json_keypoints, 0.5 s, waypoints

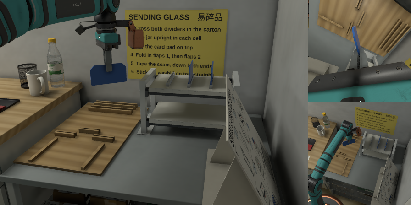R 693 206 254, -3 -1 -100, 42 91 -2, 3. Base. Camera 33 -552 509, 71 60 -36, 64 -77 -2
{"arm": {"points": [696.0, 207.5, 374.4, 687.8, 195.8, 254.7, 697.4, 216.6, 254.2]}, "base": [0.0, 0.0, 0.000]}

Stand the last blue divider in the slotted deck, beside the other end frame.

{"arm": {"points": [817.1, 113.4, 424.2, 812.9, 99.8, 304.7, 809.7, 119.6, 304.2]}, "base": [0.7, -0.4, 0.000]}
